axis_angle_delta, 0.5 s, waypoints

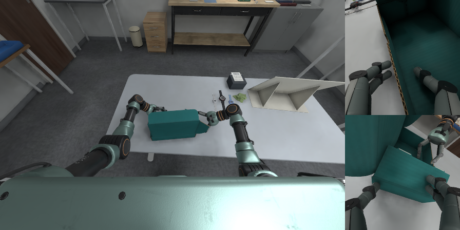R 476 -151 80, 2 79 -62, 86 31 42, 95, tips 0 -56 146, 12 56 147, -12 56 147. L 559 61 26, -3 -69 -73, -94 27 -22, 45, tips 0 32 145, 12 -31 147, -12 -30 147. Base. Head 0 57. Camera 119 -2 741, 54 0 -84, 0 -100 0

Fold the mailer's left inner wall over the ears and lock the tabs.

right position: -0.2 1.7 -0.7; rotation: -0.69 -0.02 0.72 17.8; gripper: 4.4; thumb: 0.0 3.4 -0.3; index: 0.0 -2.5 0.0; middle: 0.0 -2.5 0.0
left position: 0.0 0.0 -1.0; rotation: 0.17 -0.98 0.10 1.0; gripper: 4.7; thumb: 0.0 0.2 0.1; index: 0.0 0.0 0.0; middle: 0.0 0.0 0.0
base: 0.0 0.0 0.0
